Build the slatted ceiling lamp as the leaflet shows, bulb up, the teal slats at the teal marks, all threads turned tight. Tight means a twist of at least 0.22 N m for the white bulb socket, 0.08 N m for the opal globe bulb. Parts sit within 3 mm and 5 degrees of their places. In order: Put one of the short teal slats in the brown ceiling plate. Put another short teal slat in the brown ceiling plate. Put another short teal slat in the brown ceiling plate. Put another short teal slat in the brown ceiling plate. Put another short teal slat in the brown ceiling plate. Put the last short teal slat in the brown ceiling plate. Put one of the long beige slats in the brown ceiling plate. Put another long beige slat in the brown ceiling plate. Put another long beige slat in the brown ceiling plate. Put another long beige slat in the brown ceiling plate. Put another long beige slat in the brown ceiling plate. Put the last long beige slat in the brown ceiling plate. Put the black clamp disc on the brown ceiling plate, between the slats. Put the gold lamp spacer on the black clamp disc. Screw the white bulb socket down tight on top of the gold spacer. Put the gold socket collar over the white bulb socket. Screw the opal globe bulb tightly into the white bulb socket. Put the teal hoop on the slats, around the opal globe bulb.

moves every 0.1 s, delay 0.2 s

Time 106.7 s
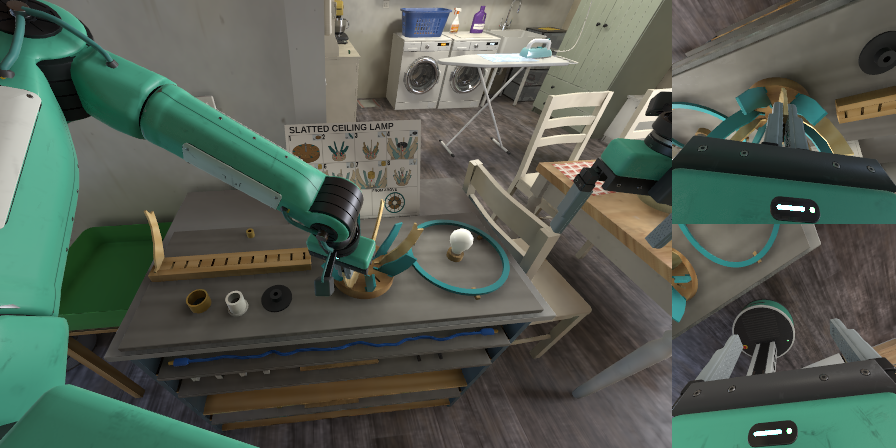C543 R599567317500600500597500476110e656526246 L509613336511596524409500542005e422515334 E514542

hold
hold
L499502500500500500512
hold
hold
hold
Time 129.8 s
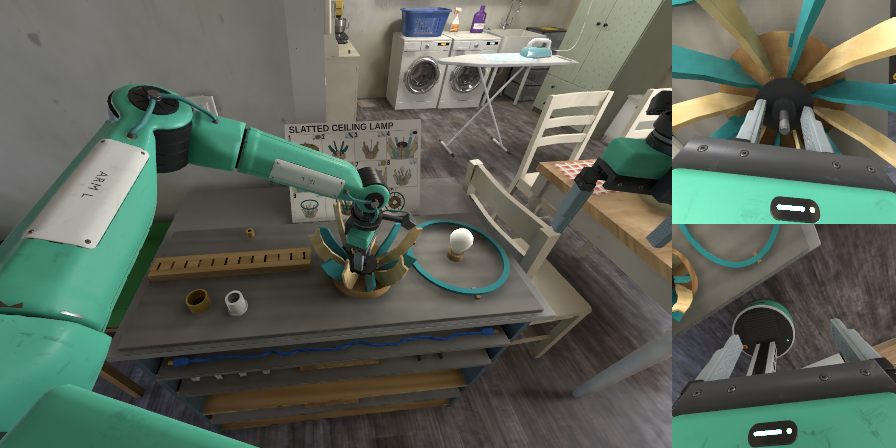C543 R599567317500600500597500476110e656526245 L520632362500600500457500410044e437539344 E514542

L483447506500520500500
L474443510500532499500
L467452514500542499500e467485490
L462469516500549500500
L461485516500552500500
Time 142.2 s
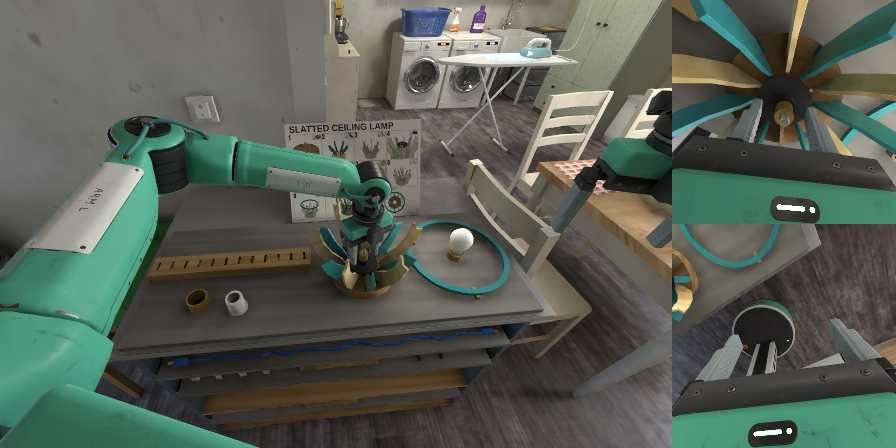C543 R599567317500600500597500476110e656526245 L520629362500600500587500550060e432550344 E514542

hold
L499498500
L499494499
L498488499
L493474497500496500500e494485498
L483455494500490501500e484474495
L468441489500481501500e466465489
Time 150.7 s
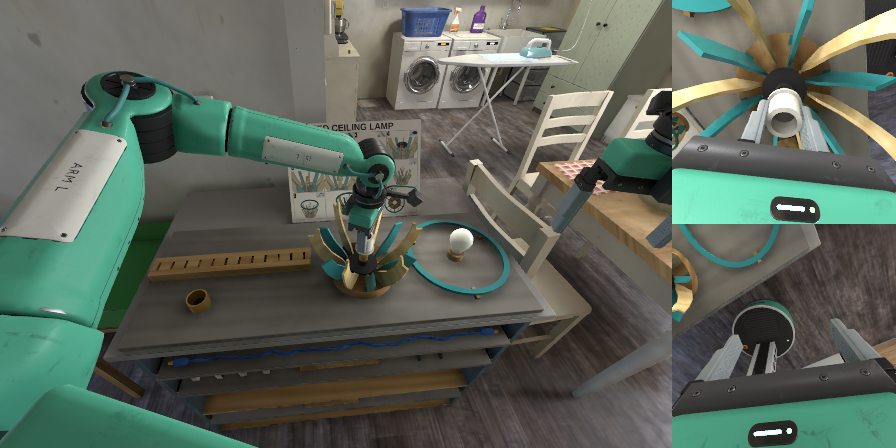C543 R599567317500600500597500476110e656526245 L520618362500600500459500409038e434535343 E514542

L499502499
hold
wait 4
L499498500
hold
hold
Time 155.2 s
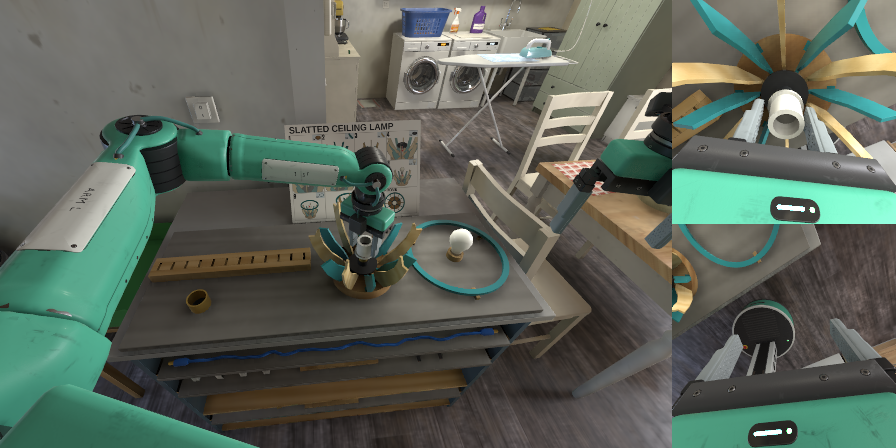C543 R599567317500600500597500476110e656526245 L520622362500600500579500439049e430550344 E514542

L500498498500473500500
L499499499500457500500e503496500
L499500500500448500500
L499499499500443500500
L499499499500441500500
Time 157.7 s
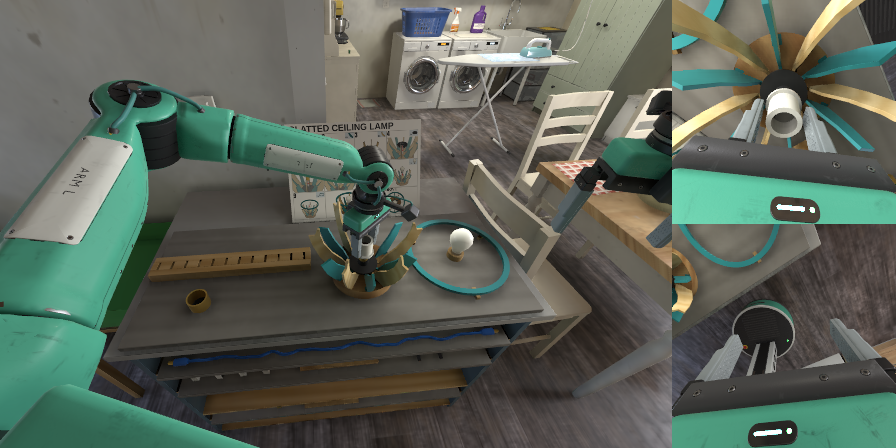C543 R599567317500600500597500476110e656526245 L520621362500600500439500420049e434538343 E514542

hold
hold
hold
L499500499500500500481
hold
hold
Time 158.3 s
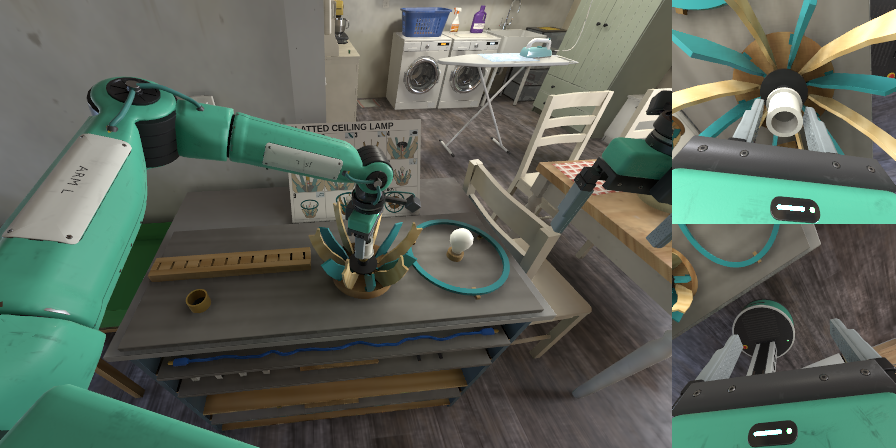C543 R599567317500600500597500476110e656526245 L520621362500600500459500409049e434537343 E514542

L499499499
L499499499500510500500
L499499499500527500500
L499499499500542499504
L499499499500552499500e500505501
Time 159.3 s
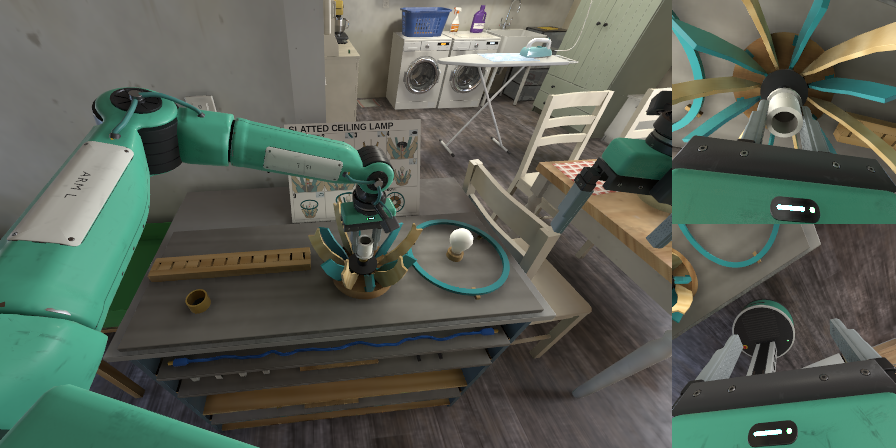C543 R599567317500600500597500476110e656526245 L520621362500600500400500493037e433540343 E514542

L497499500500559499500e500506501
L497499500500559499500
L497500500500559499500
L497500500500558499500
L497500501500558499500e499503500
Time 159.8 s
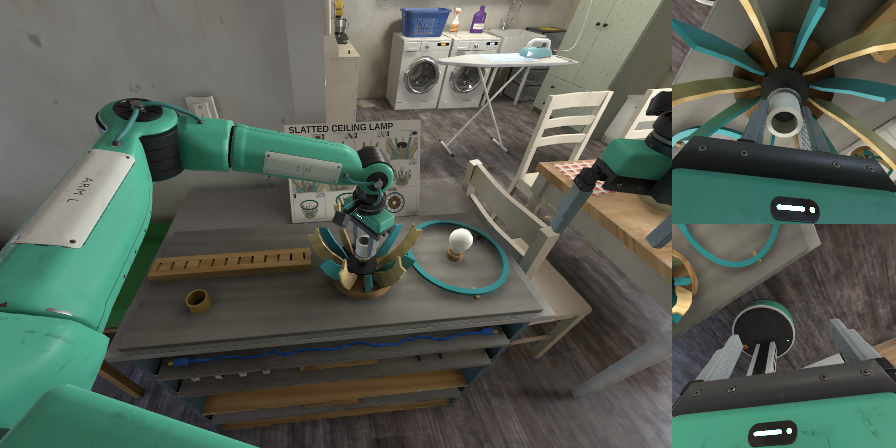C543 R599567317500600500597500476110e656526246 L520621362500600500447500585037e432544344 E514542

L498500502500559499500
L498500502501559500500
L498500502501559500500
L498500503501559499500
L499500503500559499500e499503500
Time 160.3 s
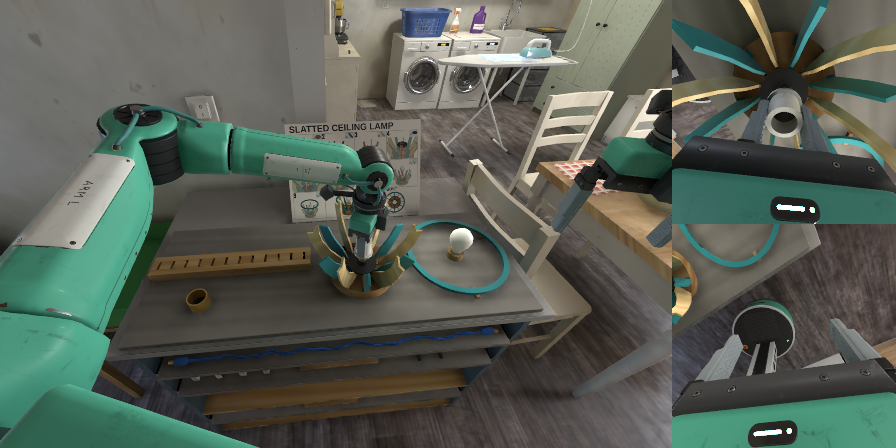C543 R599566317500600500597500476110e656526246 L520621362499600500549501587037e432545344 E514542

L500500502500559499500
L501499500500559499500
L501499500500559499500
L501499500500555499500e502504501
L501499500501550498500
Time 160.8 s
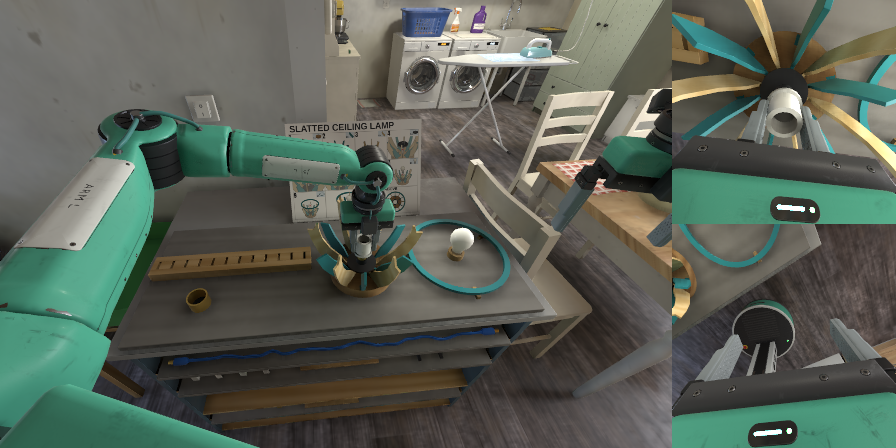C543 R599566317500600500597500476110e656525246 L520621362499600500600501498037e431547344 E514542

L502499500501536498500
L501499500500517499500
L501499500500505499500
hold
hold
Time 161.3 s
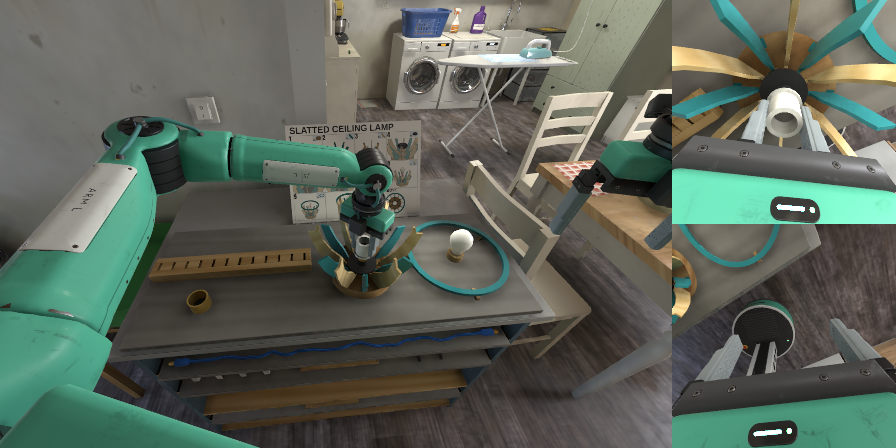C543 R599567317500600500597500476110e656526246 L520622362499600500579500439037e431550344 E514542

L501499499500499499513
hold
hold
hold
L499499499500490500500
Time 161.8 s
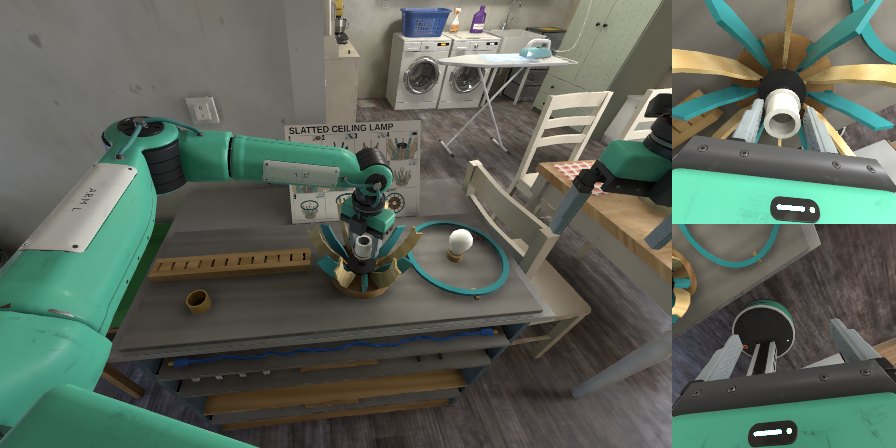C543 R599568317500600500597500476110e656526245 L520622362500600500579500439050e431550344 E514542

L499499499500473500500
L499499500500458500500e503497500
L499499500500448500500
L499498499500443500500
L499499499500441500500
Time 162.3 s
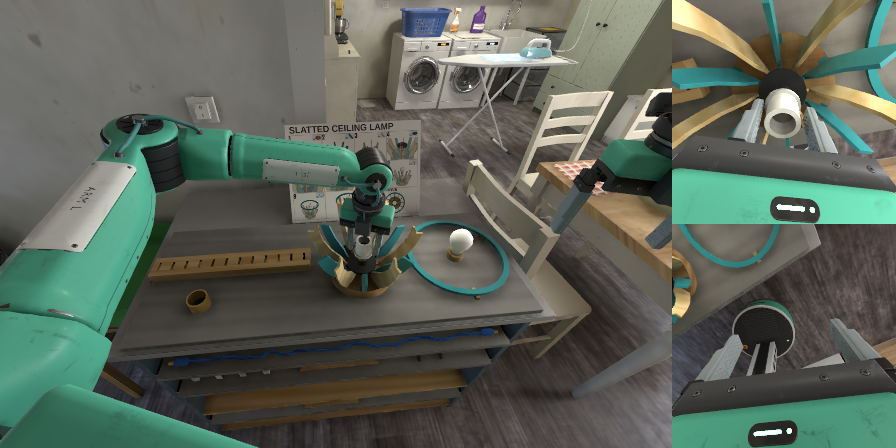C543 R599567317500600500597500476110e656525245 L520622362500600500598500479050e431549344 E514542

L499499499500441500500e503496500
L499499499500441501500
L499499499500441501500
L499499499500441500500
L499499499500441500500
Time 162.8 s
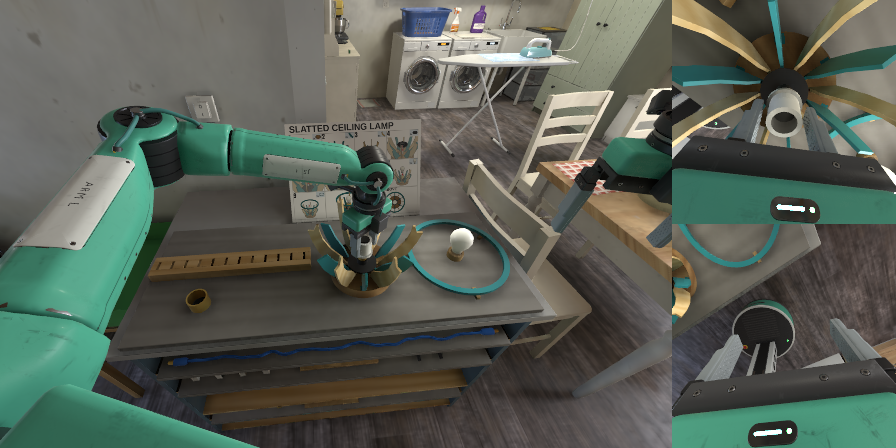C543 R599566317500600500597500476110e656526245 L520621362500600500565500576050e431546344 E514542

L498499499500442500500e503495500
L499499499500442500500
L499499499500441500500
L499500499500441501500
L499499500500441501500e505495500
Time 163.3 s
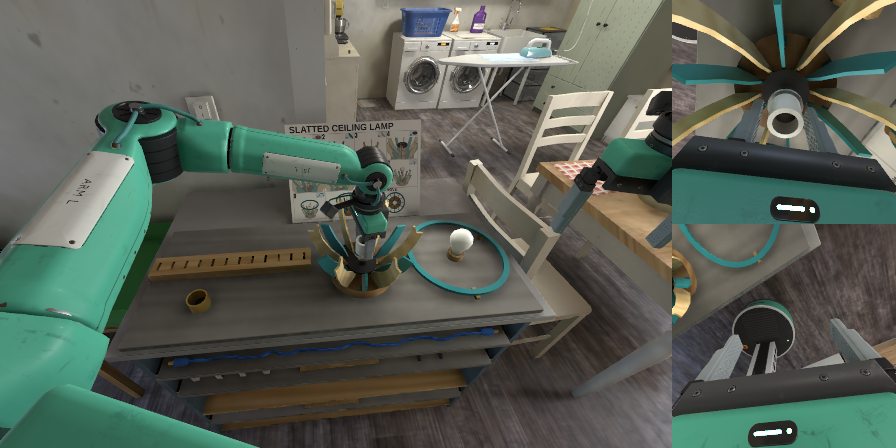C543 R599567317500600500597500476110e656526245 L520621362500600500464500593050e432544344 E514542

L499499499500441500500
L499499499500442500500
L499499499500442501500
L499499499500441501500e504492499
L499499499500441500500
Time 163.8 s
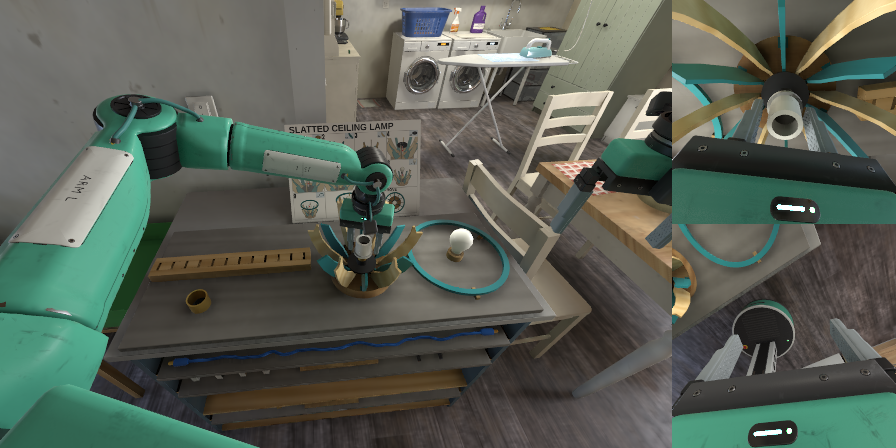C543 R599567317500600500597500476110e656526245 L520622362500600500401500513050e432542344 E514542

L499499499500441500500
L499499499500445501500
L498499499500450501500
L499499500500464500500
L499499499500483500500
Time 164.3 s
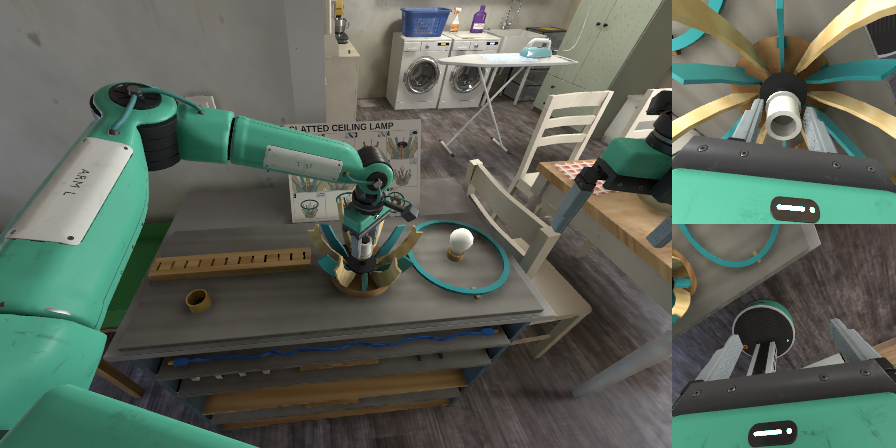C543 R599567317500600500597500476110e656526245 L520621362500600500439500421050e434538343 E514542

L499500499500495500500
hold
hold
L499499499500501500480
hold
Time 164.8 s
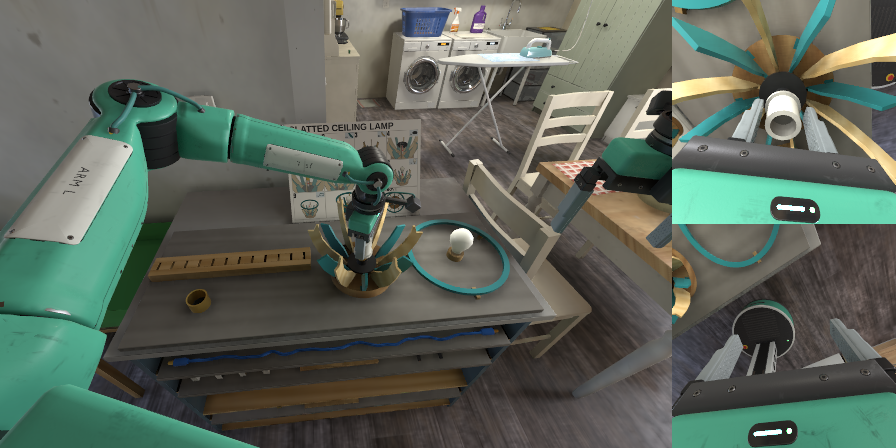C543 R599567317500600500597500476110e656526245 L520621362500600500460500408050e434537343 E514542

hold
hold
L499499499500510500500
L499499499500527500500
L499499499500542499500e500505501
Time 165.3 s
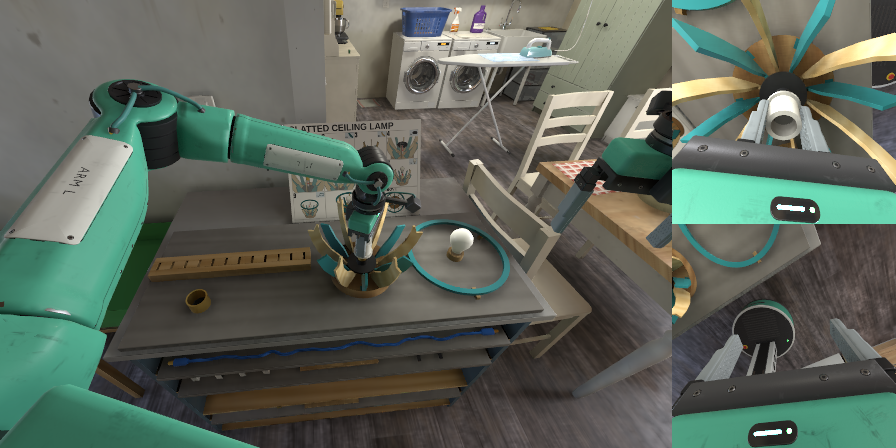C543 R599567317500600500597500476110e656526245 L520621362500600500458500409037e434537343 E514542

L499499499500552499500
L499499499500557499500
L499499499500559499500
L499499500500559499500
L500499500500559499500e500507501
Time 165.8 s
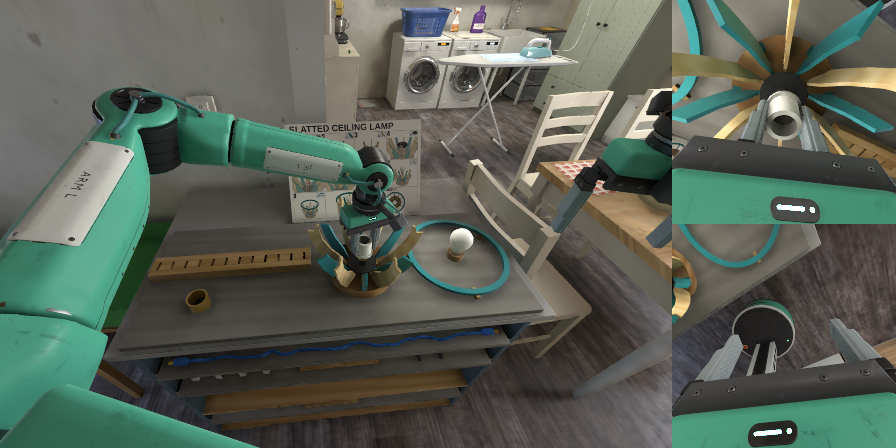C543 R599567317500600500597500476110e656526245 L520622362499600500404499472037e433540343 E514542

L500499500500559499500
L501499500500559498500
L501499499499559498500e500507501
L501499499499559499500
L501499499500559499500
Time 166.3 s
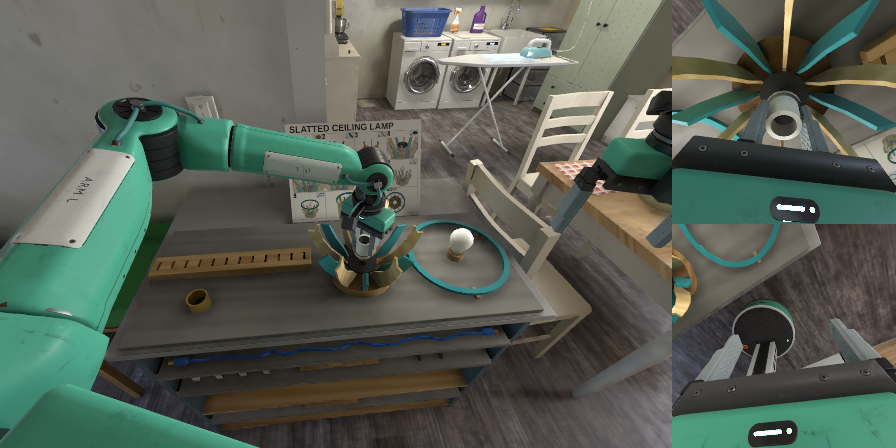C543 R599567317500600500597500476110e656526245 L520622362499600500430499571037e432543344 E514542

L501499498499559499500
L501499498499559499500e501506501
L501499498499559499500
L500499498499559499500
L500499498499559499500e499504500
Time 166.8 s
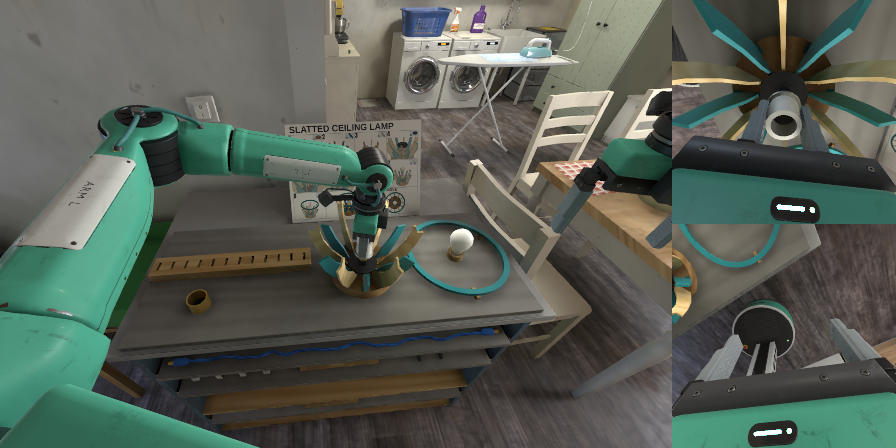C543 R599567317500600500597500476110e656526245 L520622362499600501529499596037e432546344 E514542

L500499497499559499500
L500499497500559500500
L499499497500559500500
L499499498500559499500
L499499498500556499500e500502500
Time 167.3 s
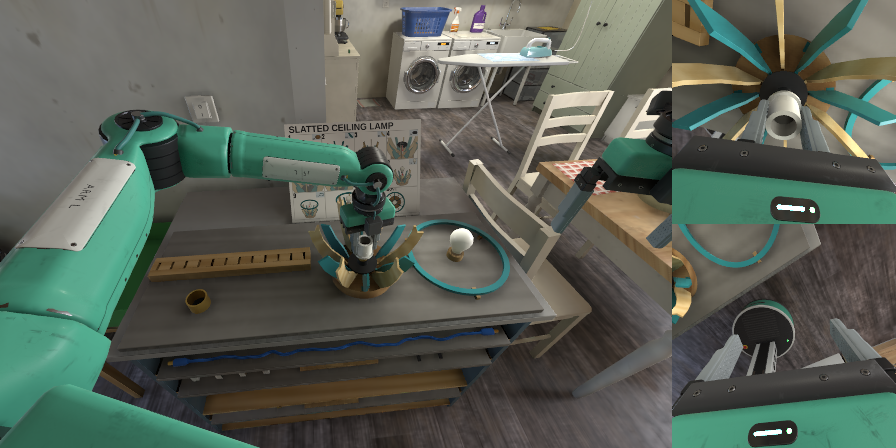C543 R599567317500600500597500476110e656526245 L520622362500600501598500519037e431548344 E514542

L498499498500550500500
L498499499500536500500
L498499500500517499500
hold
hold
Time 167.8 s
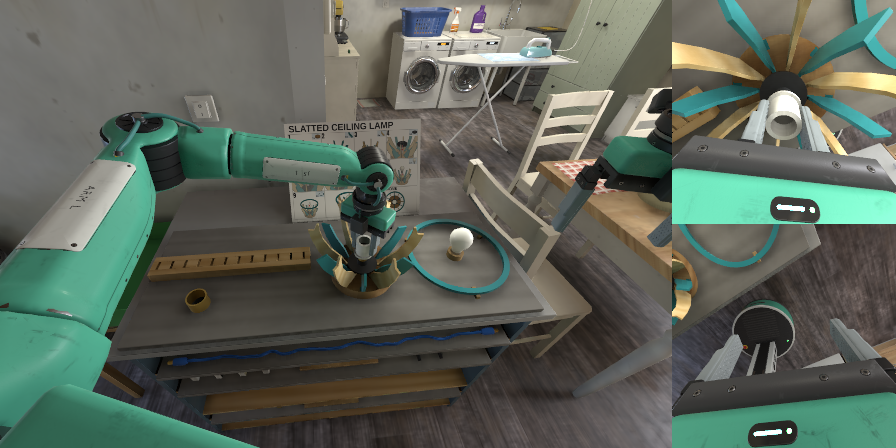C543 R599566317500600500597500476110e656525245 L520621362500600500580500440037e431548344 E514542

L498499500500500500513
hold
hold
hold
L499499499500497499500
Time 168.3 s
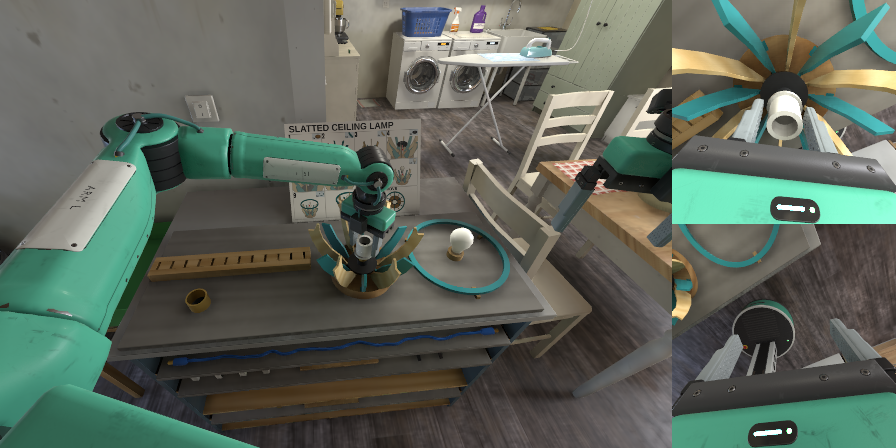C543 R599566317500600500597500476110e656525245 L520621362499600500579500439050e431548344 E514542

L499499499500482500500
L499500499500465500500
L499500499500451500500
L499499499500444500500e501497500
L499499499500442500500
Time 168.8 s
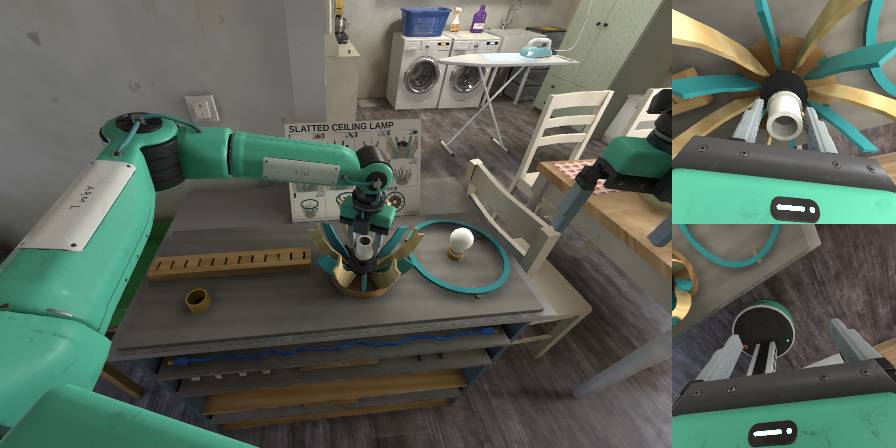C543 R599566317500600500597500476110e656525245 L520621362500600500595500469050e431549344 E514542

L499499499500442500500
L499500499500441500500
L499499499500441501500e504495500
L499499499500441501500
L499498499500441500500
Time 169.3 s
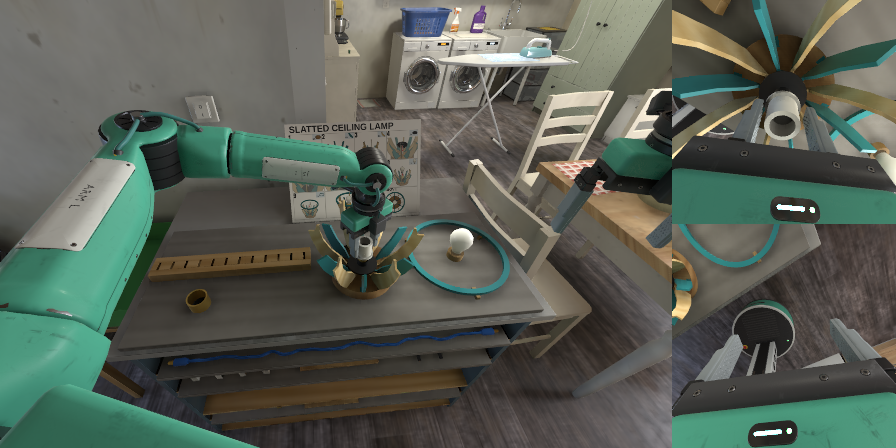C543 R599567317500600500597500476110e656526245 L520622362500600500573500569050e431548344 E514542

L499499499500441500500
L499499499500441500500e503496500
L499499499500441500500
L499499499500442500500
L499499499500442501500
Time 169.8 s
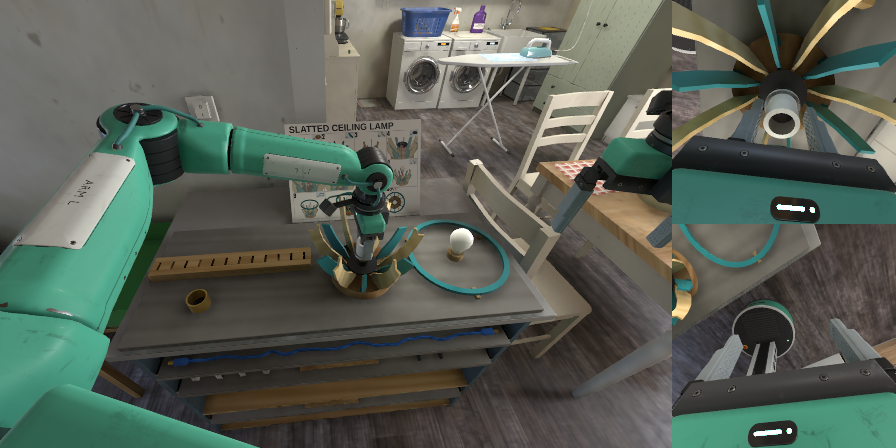C543 R599567317500600500597500476110e656526245 L520622362500600500474500597050e432545344 E514542

L499499500500441501500e505495500
L499499499500441500500
L499499499500441500500
L499499499500441500500
L499499499500441501500e504492499
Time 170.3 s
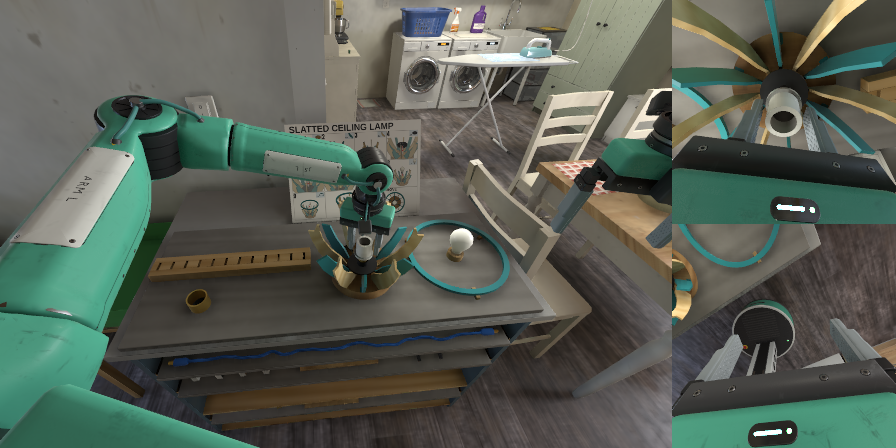C543 R599567317500600500597500476110e656526245 L520622362500600500403500523050e432543344 E514542

L499499499500441501500
L499499499500442501500
L498499499500447500500
L498499500500456500500
L499499500500474500500
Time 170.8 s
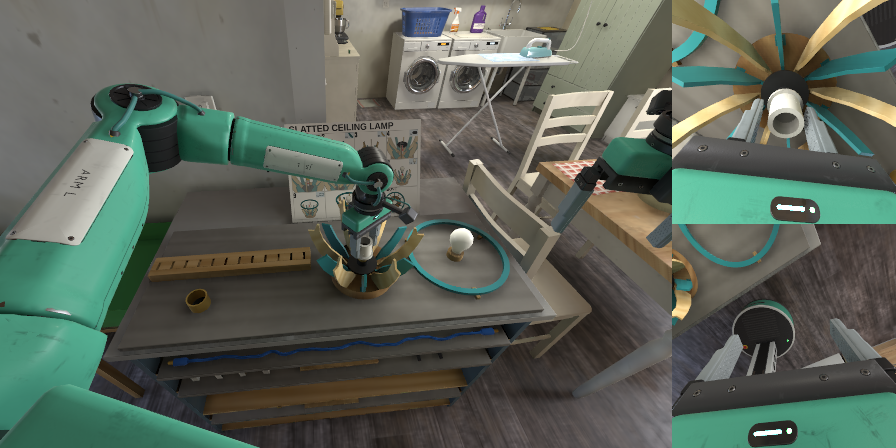C543 R599567317500600500597500476110e656526245 L520622362500600500433500426050e434539343 E514542

L500499499500490500500
hold
hold
L498500499500501500475
hold
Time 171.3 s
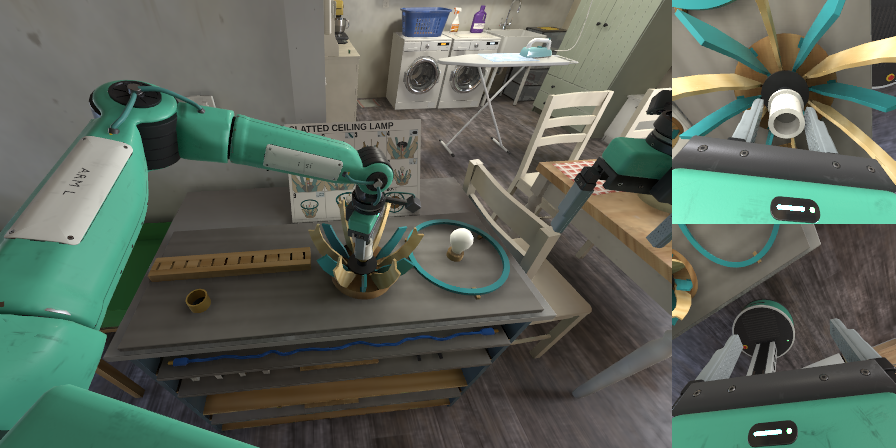C543 R599567317500600500597500476110e656526245 L520621362500600500460500408050e434538343 E514542

hold
L500499501
L500499501500503500500
L500500501500518500500
L500501501501535499500
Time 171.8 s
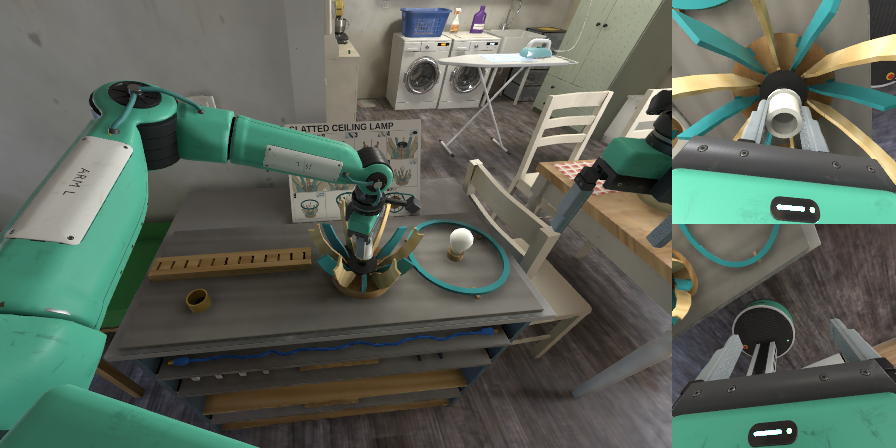C543 R599567317500600500597500476110e656526246 L520622362500600499459499409037e434538343 E514542

L500501501500548499500e500506501
L500502501500556499500
L499502500500559499500
L499503500500559499500
L499503500500559499500
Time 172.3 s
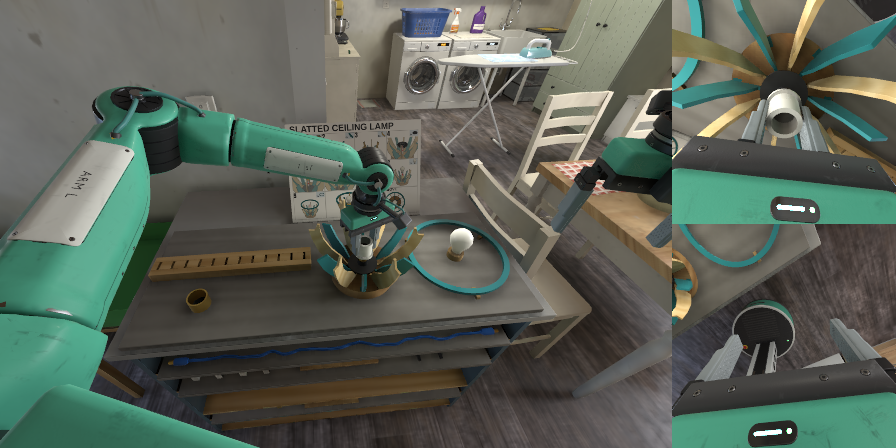C543 R599566317500600500597500476110e656526246 L520622362499600500408499462037e434540344 E514542

L499503500500560499500e499507501
L499503500500560499500
L499503500500560499500
L499503500499559499500
L498503500499560499500e500508501
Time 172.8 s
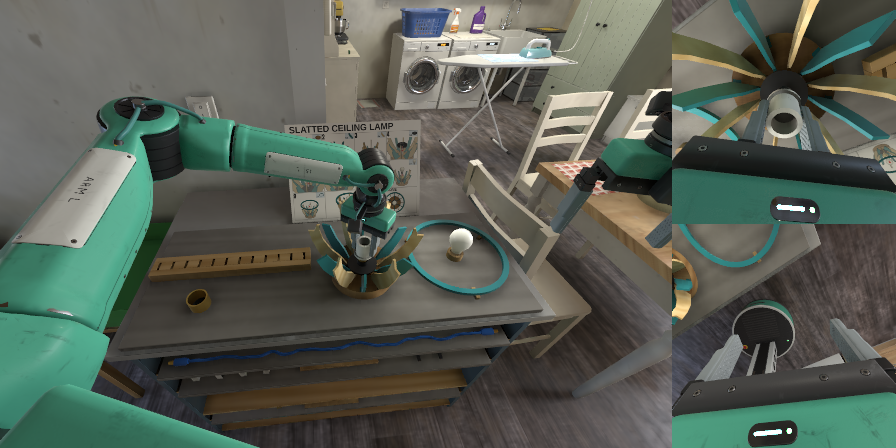C543 R599567317500600500597500476110e656526246 L520622362499600500422499563037e433543344 E514542

L498503501499560499500
L498503501499560499500
L498503501499559499500e498505500
L498503501499559499500
L498503501500560499500
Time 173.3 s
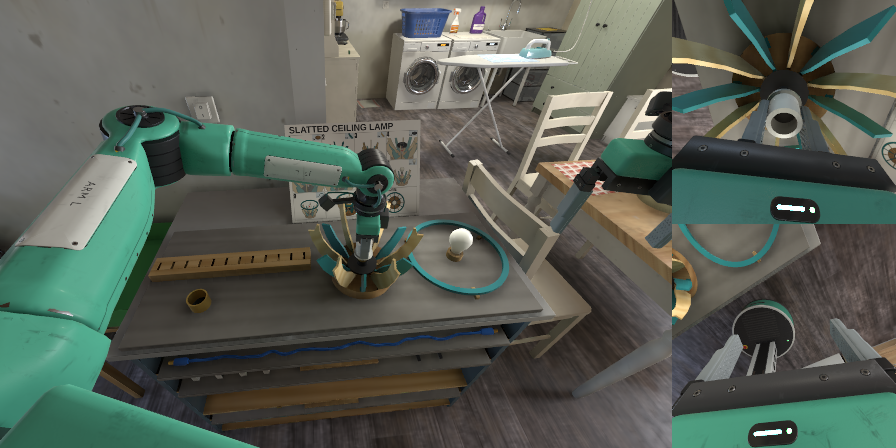C543 R599567317500600500597500476110e656526246 L520622362499600501519500598037e432546345 E514542

L498503502500560499500
L498503502500560499500
L498503502500559499500e501506501
L499503502500559499500
L499503502500559499500
